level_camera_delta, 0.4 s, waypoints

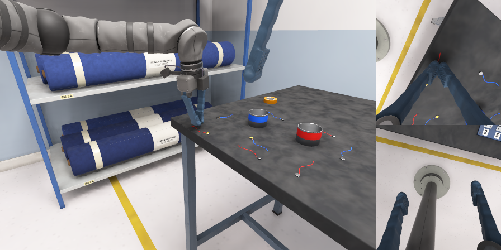R 138 55 243, 0 100 0, 82 0 -57, 124. L 23 279 657, 8 99 11, 60 -14 79, 0. Camera 305, -1 41 91, 100 3 0

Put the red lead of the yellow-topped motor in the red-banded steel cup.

L432516604500499500500
